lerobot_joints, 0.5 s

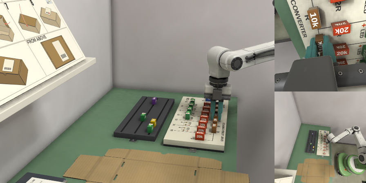R joints 93 87 -103 129 79 -82 -53, 665 -257 20, 0 0 -100, 100 1 0, 15. Torso joints 360. Base. Camera 615 1076 530, 25 -92 -30, -97 -26 0
{"j1.pos": 93.3, "j2.pos": 87.2, "j3.pos": -103.2, "j4.pos": 129.3, "j5.pos": 79.4, "j6.pos": -81.7, "j7.pos": -53.3, "grip.pos": 16, "t1.pos": 360.3, "forward.pos": 0.0, "left.pos": 0.0, "turn_left.pos": 0.0}

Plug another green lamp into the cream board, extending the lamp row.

{"j1.pos": 93.3, "j2.pos": 87.6, "j3.pos": -102.4, "j4.pos": 129.4, "j5.pos": 80.2, "j6.pos": -81.9, "j7.pos": -53.2, "grip.pos": 30, "t1.pos": 360.6, "forward.pos": -0.1, "left.pos": 0.1, "turn_left.pos": 0.0}
